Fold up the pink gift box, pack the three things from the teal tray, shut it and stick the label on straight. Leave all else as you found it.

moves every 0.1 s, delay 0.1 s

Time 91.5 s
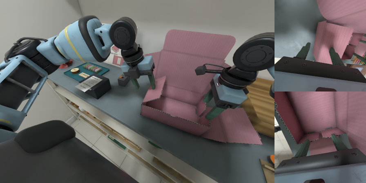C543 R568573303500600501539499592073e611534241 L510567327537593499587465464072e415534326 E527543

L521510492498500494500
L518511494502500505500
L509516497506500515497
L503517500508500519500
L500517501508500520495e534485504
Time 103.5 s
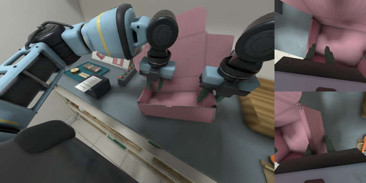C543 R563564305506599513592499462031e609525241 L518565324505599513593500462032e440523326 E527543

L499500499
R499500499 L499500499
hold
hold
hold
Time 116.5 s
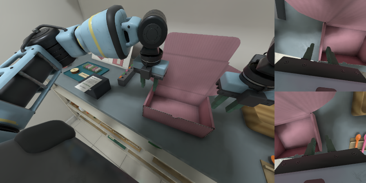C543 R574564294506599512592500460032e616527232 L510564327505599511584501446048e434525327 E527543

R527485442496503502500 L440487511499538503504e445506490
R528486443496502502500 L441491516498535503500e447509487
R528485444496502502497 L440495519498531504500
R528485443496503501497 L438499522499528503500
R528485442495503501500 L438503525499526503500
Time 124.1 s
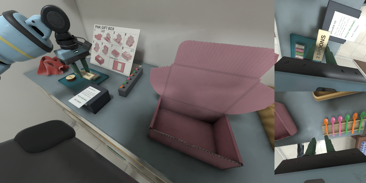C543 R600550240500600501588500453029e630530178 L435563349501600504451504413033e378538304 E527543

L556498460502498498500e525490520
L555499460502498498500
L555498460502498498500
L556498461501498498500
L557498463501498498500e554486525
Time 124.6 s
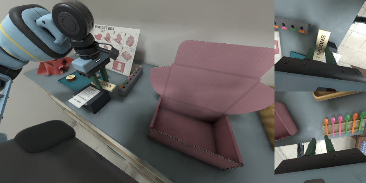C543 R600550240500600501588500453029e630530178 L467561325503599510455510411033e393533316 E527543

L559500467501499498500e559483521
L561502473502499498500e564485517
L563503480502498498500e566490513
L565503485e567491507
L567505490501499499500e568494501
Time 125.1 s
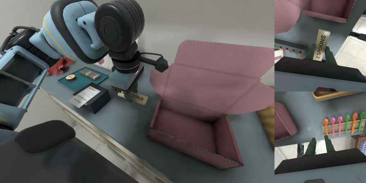C543 R600549240500600501588500453029e630530178 L496561309505599513458514410033e426525326 E527543

L568506493501499498500e564497496
L568507493501499498500e564498490
L564506494502499498500e559498486
L540503497
L514501500
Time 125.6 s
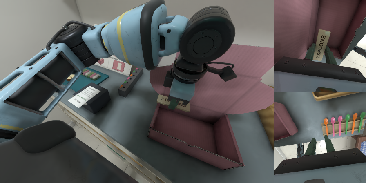C543 R600549240500600501588500453029e630530178 L532564304506599515460516410033e461522323 E527543

hold
hold
hold
L499519500
L498539500
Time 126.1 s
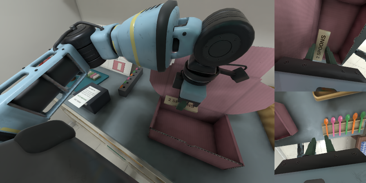C543 R600549240500600501588500453029e630530178 L539564303507598516461518410033e463522322 E527543

L497547500500499500500
L497543500
L499531499e500515502
L500520499e499506501
L500515499e499506501
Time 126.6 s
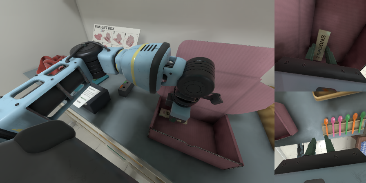C543 R600549240500600501588500453029e630530178 L538585303507598516461518409033e463534324 E527543

L500513500500500500511
L500508500
hold
hold
L500496500
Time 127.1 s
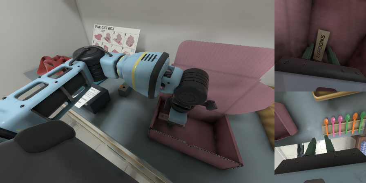C543 R600550240500600501588500453029e630530178 L538591303507598516461518409044e463537325 E527543

L500480501
L500462501
L499453500
L497453500500500500503e498474496
L488460502499501501500e491477498
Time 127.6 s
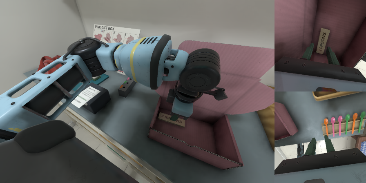C543 R600550240500600501588500453029e630530178 L538580303507598516461518409044e462530324 E527543

L476468503499501501511
L460478504499501501500
L447487505498502501510
L440492506497502501500e442502507
L437494508498502502510e438503503
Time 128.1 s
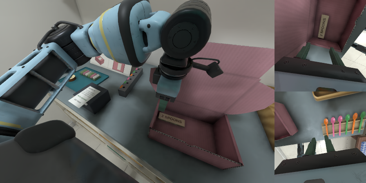C543 R600550240500600501588500453029e630530178 L521561305507599514459516410068e447523326 E527543

L439495511498502502500e438507499
L441497516497502502500e439510494
L445499523497502502500e441512490
L448500530498502502500e445512486
L452501538498502502500
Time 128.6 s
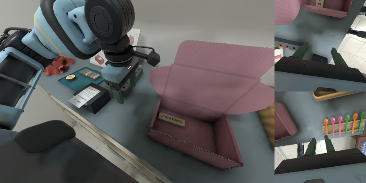C543 R600550240500600501588500453029e630530178 L491559311505599510456511411078e414527324 E527543

L455503543498501501503
L458504547499501501500
L458504549499501502500
L458504549499501502500e478507487
L459504549499502501500e483503489
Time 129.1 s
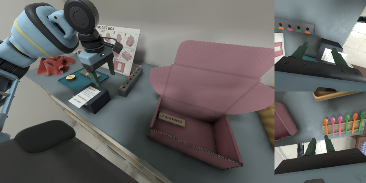C543 R600550240500600501588500453029e630530178 L464560337503600506452507412081e393534316 E527543

L459504549499502501500
L459504549499501501500
L459505549499501501500
L459505550499501502500
L459504550500501502500
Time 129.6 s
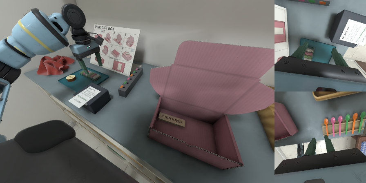C543 R600550240500600501588500453029e630530178 L441562363503600502450503414081e387536313 E527543

L460504548500502501500e515495509
L464504543500502501500e517492510
L469503539500501501500
L475503533
L487502518500500502500
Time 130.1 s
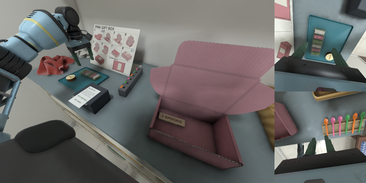C543 R600550240500600501588500453029e630530178 L420564387501600500447501415081e396534318 E527543

L497500506
L501499501501500501500
hold
L499505501
L496520501
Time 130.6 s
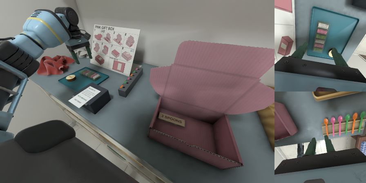C543 R600550240500600501588500453029e630530178 L417564392500600500447500415081e400533320 E527543

L495533501
L494535501500499500500
L495532501
L497529501
L499527500
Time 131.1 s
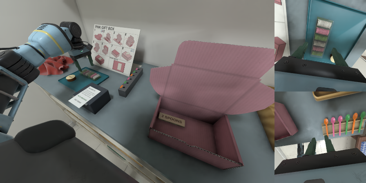C543 R600550240500600501588500453029e630530178 L414579392500600500448500415081e396540319 E527543

L500524500
L500520500
L500510500
hold
hold
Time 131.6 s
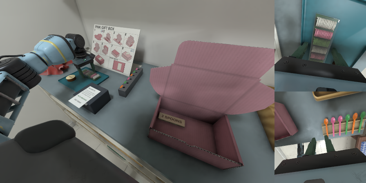C543 R600550240500600501588500453029e630530178 L414591392500600500448500415081e395544318 E527543

L500500500500500500496
hold
L500500500500500500496
L500500500
L500500500500500500496
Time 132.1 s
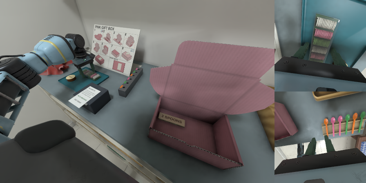C543 R600550240500600501588500453029e630530178 L414591393500600500448500415074e395544318 E527543

hold
L500500500500500500496
hold
L500500500500500500496
hold
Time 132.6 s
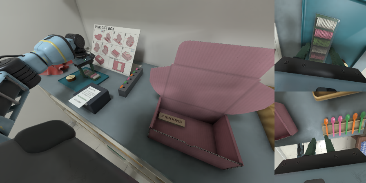C543 R600550240500600501588500453029e630530178 L414591393500600500448500415066e395544318 E527543

L500500500500500500496
hold
L500500500500500500496
hold
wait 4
L500476500e502487502
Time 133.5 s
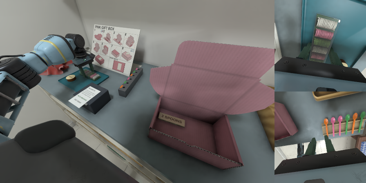C543 R600550240500600501588500453029e630530178 L414591393500600500448500415058e395544318 E527543

L500453500
L503444497
L507450492
L516462483500499500500
L525475472
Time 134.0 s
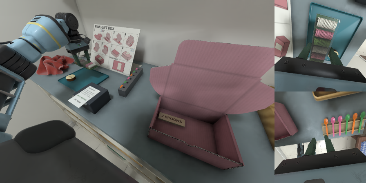C543 R600549240500600501588500453029e630530178 L416567390500600500448501415058e397535319 E527543

L533487462500499500500
L539495455499498500500e483503489
L543499451499498500500e487500491
L545499450499498500500
L545499449499498499500
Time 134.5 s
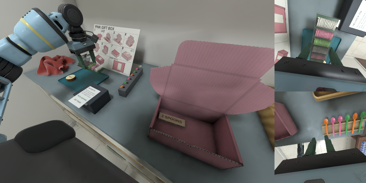C543 R600550240500600501588500453029e630530178 L436562367499600501450501413058e389535314 E527543

L545499449499498499500
L545499449
L545499449499498500500e515495509
L546499449e519491511
L546498449499498499500e522489512
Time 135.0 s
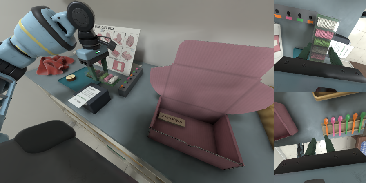C543 R600549240500600501588500453029e630530178 L460561340499600501454501411058e391535315 E527543

L546499449e529484513
L546499450498498500500e534482514
L549499453499498500500e544485516
L552501456499498499500e553487515
L555502461e558487512
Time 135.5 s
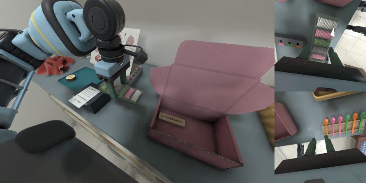C543 R600550240500600501588500453029e630530178 L486560313499600501457501410058e409527323 E527543

L557502466499499499500e562488508
L560504469e566490503
L563505471499499499500e567493498
L564505473e568495492
L564504474500499500500e566494486
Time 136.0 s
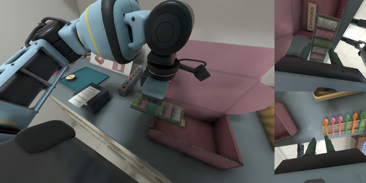C543 R600549240500600501588500453029e630530178 L517562296500600500459500409058e443521326 E527543

L564504473500498499500e564497481
L561505474e559499477
L539504483
L515501494
hold
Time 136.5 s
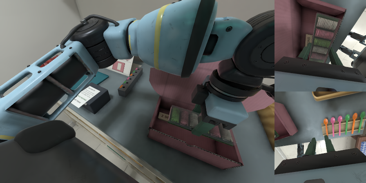C543 R600550240500600501588500453029e629530178 L544564285500600501460500408058e474519316 E527543

hold
L501520500
L502539499
L500546500e502522505
L500542500e501519504
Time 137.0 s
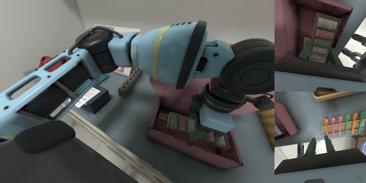C543 R600550240500600501588500453029e630530178 L545575284500600500460500408058e475524317 E527543

L500531499
L500520499
L500514500
L500513500500500500511
L500508500
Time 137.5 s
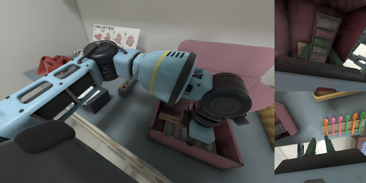C543 R600549240500600501588500453029e630530178 L545589285500600500460500408058e475532319 E527543

hold
hold
L500499500
L500481500
L500460500
L499450501e496472496
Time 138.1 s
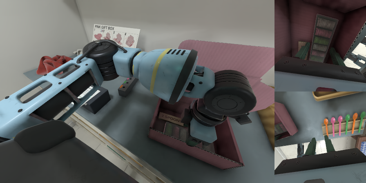C543 R600549240500600501588500453029e630530178 L545587284500600500460500408069e475531318 E527543

L496452502500499500500e495473496
L486460506500494500500e485477501
L474470511500489500503
L458481518501482499500
L446490523502476498505
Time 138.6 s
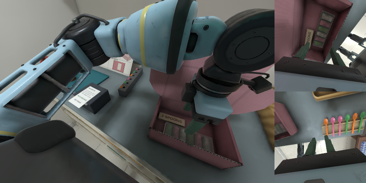C543 R600550240500600501588500453029e630530178 L539564287501600500468501405070e468519319 E527543

L440494525502474498500e434494513
L438495525502474498500e429495508
L438495526502474498500e430499502
L438495527502474498503
L439497529502474498500
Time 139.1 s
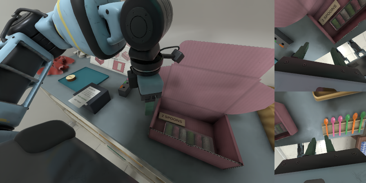C543 R600550240500600501588500453029e630530178 L504559302505600506520505402078e433516325 E527543

L440498531502475499500
L442500534501478499500e437513481
L443501536501479499500
L444502538502480499500
L445503540502480499500
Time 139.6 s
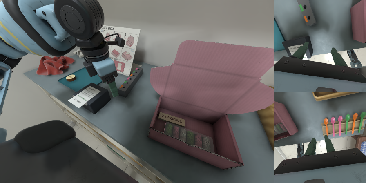C543 R600550240500600501588500453029e630530178 L475558318505599510557506418078e397523316 E527543

L445504541502480499500
L445504541502481499500
L445503541502480499500
L445503541502480499500
L445503540502480499500
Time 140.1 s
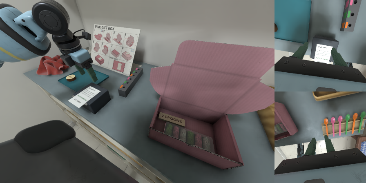C543 R600550240500600501588500453029e630530178 L442560342504599515585505448078e377534303 E527543

L444504541502480499500
L444504541502480498500
L445504541502480498500
L445503541502480499500
L445503541502481499500e503497502
